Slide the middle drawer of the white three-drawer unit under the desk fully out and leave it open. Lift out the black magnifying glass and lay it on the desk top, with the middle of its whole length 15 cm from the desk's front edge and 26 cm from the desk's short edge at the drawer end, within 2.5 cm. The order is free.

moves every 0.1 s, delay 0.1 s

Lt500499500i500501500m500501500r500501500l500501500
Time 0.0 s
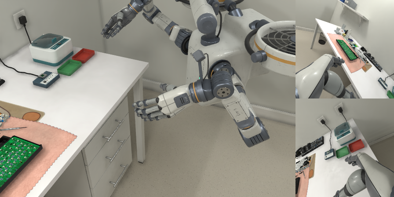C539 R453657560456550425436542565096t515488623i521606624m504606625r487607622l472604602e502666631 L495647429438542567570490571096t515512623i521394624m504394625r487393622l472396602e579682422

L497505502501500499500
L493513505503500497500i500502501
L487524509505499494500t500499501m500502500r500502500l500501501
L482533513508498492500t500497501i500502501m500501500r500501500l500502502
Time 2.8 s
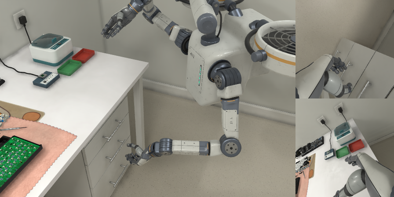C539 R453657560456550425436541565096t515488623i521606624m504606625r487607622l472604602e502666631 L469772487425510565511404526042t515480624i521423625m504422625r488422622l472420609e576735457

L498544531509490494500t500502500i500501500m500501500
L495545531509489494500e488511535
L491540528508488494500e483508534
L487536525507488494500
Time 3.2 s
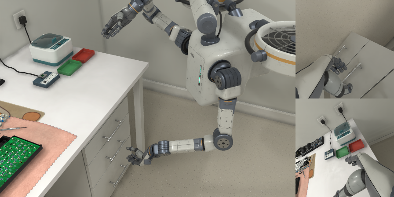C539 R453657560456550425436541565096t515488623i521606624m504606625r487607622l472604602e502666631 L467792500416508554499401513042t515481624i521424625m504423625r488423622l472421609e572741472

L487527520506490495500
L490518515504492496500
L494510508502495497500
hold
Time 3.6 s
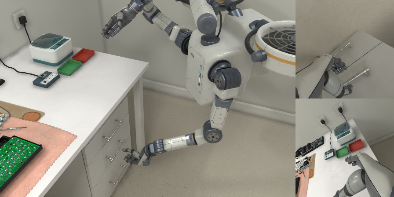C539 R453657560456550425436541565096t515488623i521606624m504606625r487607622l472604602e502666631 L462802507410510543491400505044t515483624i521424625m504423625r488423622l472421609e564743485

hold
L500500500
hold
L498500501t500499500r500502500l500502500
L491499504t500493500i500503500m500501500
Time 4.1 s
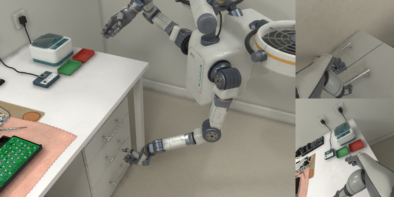C539 R453657560456550425436541565096t515488623i521606624m504606625r487607622l472604602e502666631 L461803508410511542490401504044t515483624i521424625m504423625r488423622l472421609e563743486

L483498509t500495500i500505500m500505500r500505500l500505500
L478498511e476495503
L478500510t500497500i500505500m500504500r500505500l500505500e474493499
L482501508t499500500i500501500e476493498
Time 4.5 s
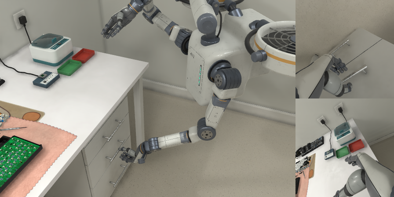C539 R453657560456550425436542565096t515488623i521606624m504606625r487607622l472604602e502666631 L455802511410510542491401504035t515478624i521428625m504427625r488427622l472425609e556741488

L486502506t500491498i500505499m500502499e480493498
L492501503t500501500i500501500m499500500l500501500e488496498
Lt501490498i500506499m500503500e496499499
Lt500503501i500498501m500499501
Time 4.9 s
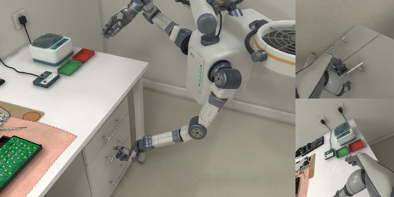C539 R453657560456550425436541565096t515488623i521606624m504606625r487607622l472604602e502666631 L449802514410510542491401504027t515473623i521432625m504429624r488430622l472428609e547739487

Lt501493499i500503500m500501500r500504500l500504500
Lt499500501i500503500m500504500r500505500l500505500
Lt500498501i500505500r500505500l500505500
Lt499499501i500504500m500504500r500505500l500505500
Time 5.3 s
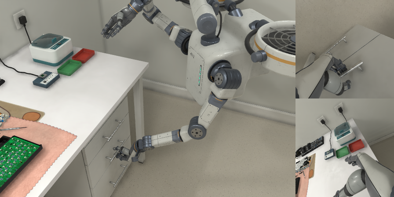C539 R453657560456550425436541565096t515488623i521606624m504606625r487607622l472604602e502666631 L449802514410510542490401504022t516470623i521434625m504430625r488433622l472431609e547739487

Lt500497500i500504500m500504500r500505500l500505500
Lt500496500i500505500m500504500r499500500l500505500
Lt500496500i501500500m500504500r500499500l500505500
Lt500496500i500499500m500505500l501500500
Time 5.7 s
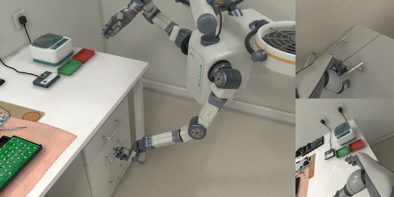C539 R453657560456550425436542565096t515488623i521606624m504606625r487607622l472604602e502666631 L449803514410511542490401504015t515468624i521439625m504436625r488436622l472437609e548739487

Lt500496500m500504500
Lt500496500m500502500
Lt500496500m500499500
L500500500t500496500
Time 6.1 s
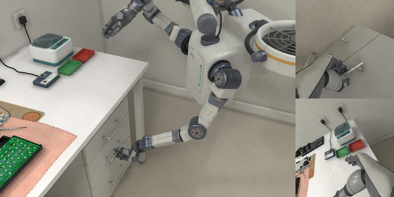C539 R453657560456550425436542565096t515488623i521606624m504606625r487607622l472604602e502666631 L449803514410511542490401504010t515463624i521437626m504439626r488435622l473437609e548739487

Lt500496500
Lt500496500
Lt501492496i500506498m500504498r500502499
Lt502480490i500513496m500507497r500504499l500501500
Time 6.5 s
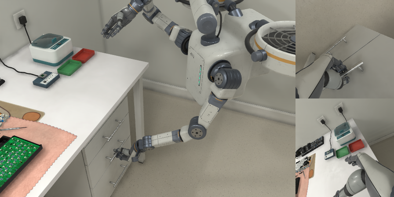C539 R453657560456550425436541565096t515488623i521606624m504606625r487607622l472604602e502666631 L449803514410510542490401504006t515459624i521437626m504438626r488435622l473437609e548739487

Lt504471483i499519493m500510496r500505498l500502500
Lr500505498
Ll500503499
Lt503475486l501504499
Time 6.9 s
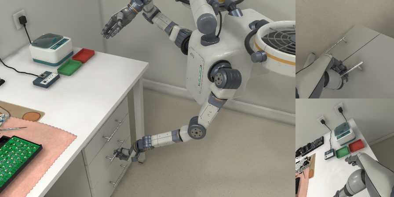C539 R453657560456550425436542565096t515488623i521606624m504606625r487607622l472604602e502666631 L449802514410510543491401505000t516453621i520441625m503442624r487437621l472437609e547739487

hold
Ll501503500
hold
L503500498
L510500495
L519500492e523507490
L531501486i500518492m501508496l501504499e535509485
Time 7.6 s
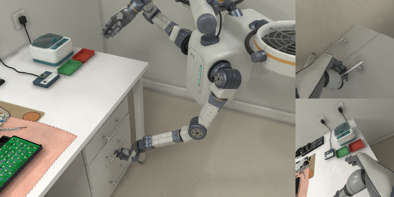C539 R453657560456550425436542565096t515488623i521606624m504606625r487607622l472604602e502666631 L450802513410510543491401505000t516453622i520440625m503442625r487437621l472436609e549739487

L540501482e545508483
L546500479e549505481
L549500478i498516493m501506497l500503499e550501479
L550500477e549497477
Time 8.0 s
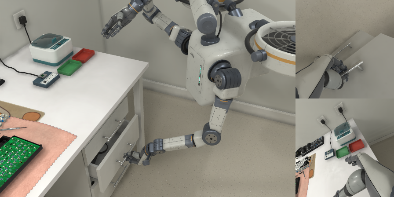C539 R453656560456550425436542565096t515488623i521606624m504606625r487607622l472604602e502666631 L464803507410511543491401505000t516453622i523442624m504443624r487437621l473437609e565742480

L550499477e546492476
L551499477e543487474
L550499477e539483473
L549499477e535480471
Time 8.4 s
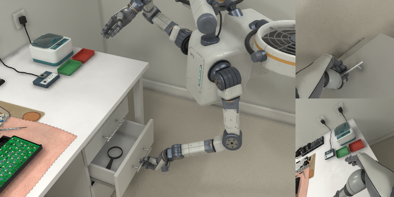C539 R453656560456550425436542565096t515488623i521606624m504606625r487607622l472604602e502666631 L485803497410511543490401505000t516453622i522441624m505443624r487437621l473437609e584739470

L548499477t502476487e530477470
L548499477e525473467
L549499477e518470465
L550499476e511467464
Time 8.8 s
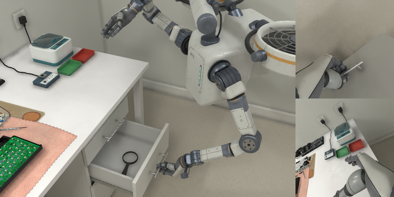C539 R453657560456550425436542565096t515488623i521606624m504606625r487607622l472604602e502666631 L506803487410511543491401505000t516452621i522441624m505443624r487437621l473437609e597730457

L549499476e505468466
L549499476e502471471
L547498477500499500500e503475479
L544498478
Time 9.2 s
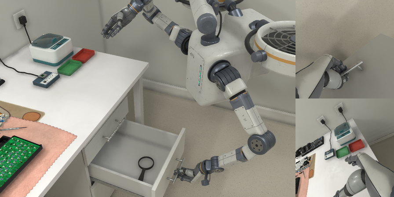C539 R453657560456550425436542565096t515488623i521606624m504606625r487607622l472604602e502666631 L527803478410510543491401505000t516452622i522441624m505442624r487437621l473436609e600717443

L539498480t503478488i498518493m500507497r501504499l501504499
L531498484
L524498487
L519498490
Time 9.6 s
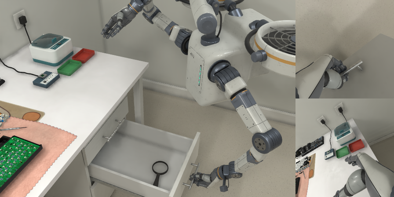C539 R453656560456550425436541565096t515488623i521606624m504606625r487607622l472604602e502666631 L544803470410511543490401505000t516452621i521441625m505442624r488437621l473436609e602710439

L517498490
L516498491
L513498492
Lt504475485m500508496l500501500
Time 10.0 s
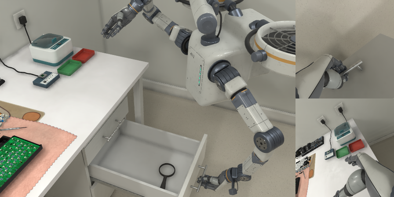C539 R453657560456550425436541565096t515488623i521606624m504606625r487607622l472604602e502666631 L551803466410510542491401505000t516451621i521440625m504442625r488436621l472435609e603708438

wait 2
Lt504477487i499519493r500505499
L505499496t502488494i500509497m500504498r500502499l500501500
L502499498t500501500i501500500m501500500r501500500l501500500
L501499498t500502500i500498500m500498500r500498500l500498500
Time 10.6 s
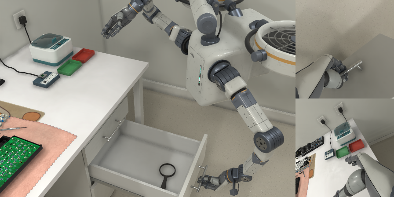C539 R453656560456550425436541565096t515488623i521606624m504606625r487607622l472604602e502666631 L551803466410509542492400504000t515451621i520439625m504441625r487435622l472434609e602708438

Lt500504500i500497500m500496500r500496500l500496500
Lt500517501i499490499m500491499r500491499l500492500
Lt500525502i500484499m500484499r500484499l500488500
Lt500522503m500486499r500488499
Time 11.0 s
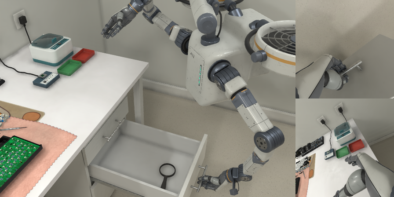C539 R453657560456550425436542565096t515488623i521606624m504606625r487607622l472604602e502666631 L552802466410510542491401504007t515456622i521433626m504435626r488430622l472430609e602708438

Lt500514502i501497500m500493500r500497500l500497500
Li500504500m500501500r500506500l500502500
L501500500i500506500
L509498496m500503500
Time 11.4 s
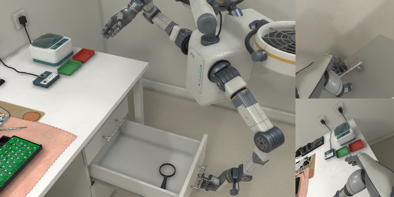C539 R453657560456550425436542565096t515488623i521606624m504606625r487607622l472604602e502666631 L552802466410510542491401504040t515479624i521423625m504423625r488422621l472422609e603708438

L520496491t500501500
L532494485
L538491482499502500500t500503500i500498500m500498500r500498500l500498500
L531487485497508500500
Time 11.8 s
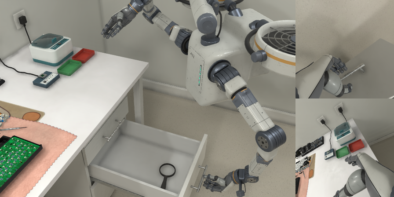C539 R453657560456550425436542565096t515488623i521606624m504606625r487607622l472604602e502666631 L560801462410511542490401505039t515480625i521426625m504426625r488426621l472423609e604705437

L517484489494514501500t500504500i500496500m500496500r500496500l500497500
L507481492493517501500
L502478493493518501500t500504500i500496500m500496500r500496500l500496500
L498476494492518502500
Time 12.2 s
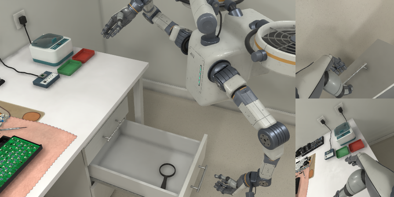C539 R453657560456550425436541565096t515488623i521606624m504606625r487607622l472604602e502666631 L569795457418514556492401514046t515483625i521423625m504423625r488422621l472420609e602697432

L495475495491517502500t500504500i500496500m500496500r500496500l501496500
L492475496492517503500t500503500
L489474497492517503500t500504500i500496500m500496500r500496500l501497500
L485473498492517504500t500503500l500497500
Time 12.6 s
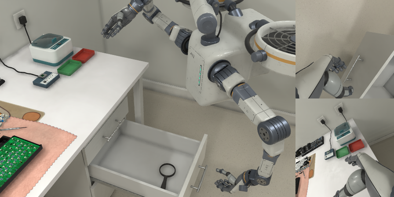C539 R453657560456550425436541565096t515488623i521606624m504606625r487607622l472604602e502666631 L568784456435520573501404527054t515487625i521419625m504419625r488418621l473416609e597685427

L483473499491516505500t500504500i500496500m500496500r500496500l500496500
L481473500491516506500
L481476501492514506500
L487485501495509504500
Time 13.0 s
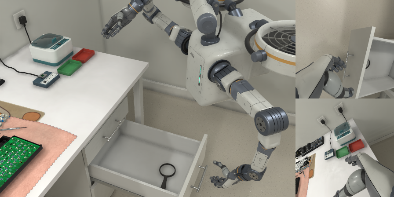C539 R453657560456550425436541565096t515488623i521606624m504606625r487607622l472604602e502666631 L562773456453527584515409538062t515491625i521415625m504415625r488414621l473411609e591671424

L496496500498503501500t500501500
L500500500
L500500500
L498498500500501501500t500502500i500497500m500498500r500498500l500499500
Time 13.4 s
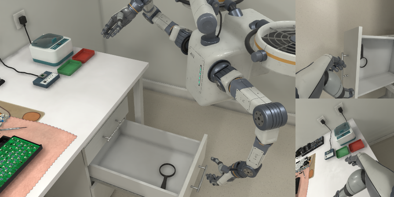C539 R453657560456550425436541565096t515488623i521606624m504606625r487607622l472604602e502666631 L559769456459530586521411541063t515492625i521414625m504414625r488414621l473411609e589667424

L490491501496506503500
L482482503492511505500t500504500i500496500m500496500r500496500l500497499
L479479504490514507500
L478481506489515508500t500505500i500496500m500495500r500495500l500496498
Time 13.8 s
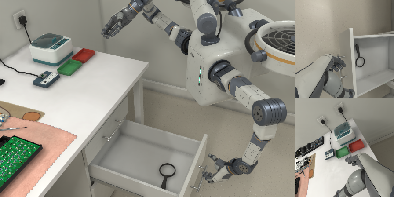C539 R453657560456550425436542565096t515488623i521606624m504606625r487607622l472604602e502666631 L554764457467535588531416545069t515495625i521411625m504411625r488411621l473410609e588663424

L479485508490514507500r500497500
L480487509490514507500t500505500i500496500m500495500r500496500l499494498
L480491510490514508500m500497500r500497500
L479495512489514509500t500504500i500496500m500496500r500495500l499493497
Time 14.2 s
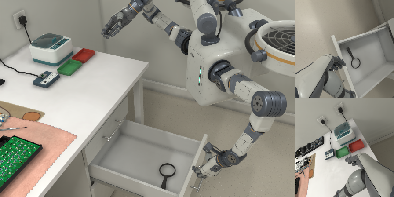C539 R453657560456550425436541565096t515488623i521606624m504606625r487607622l472604602e502666631 L546758461482546587550429549079t515500625i521407625m504406625r488406621l473407608e586656425

L480501514490513509500
L479506516490513509500t500504500i500495500m500495500r500495500l500495498
L479511516489512509500
L478515517489512509500t500505499i500495500m500495500r500495500l499495497
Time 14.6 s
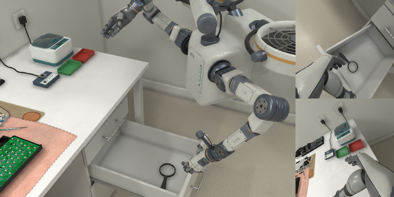C539 R453657560456550425436541565096t515488623i521606624m504606625r487607622l472604602e502666631 L537760467492558581569444547088t515505625i521402625m504402625r487401621l473402606e589660425

L478519517489511509500r500497500
L478522518487510509500t501505499i500496499m500495500r500495500l500496498
L477524519486510509500r500497500l500499500
L480526518485509508500t500503499i500497499m500496500r500496500l500499500
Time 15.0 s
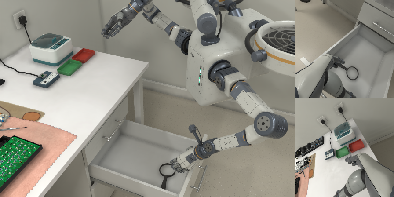C539 R453656560456550425436541565096t515488623i521606624m504606625r487607622l472604602e502666631 L528768475495571570583463543096t515510624i521397625m504396625r487396622l472397603e593678424

L482527518484508508500r500498500l500499499
L484528518484508507500
L487527518483508505500t500501500
L488528518482507505500
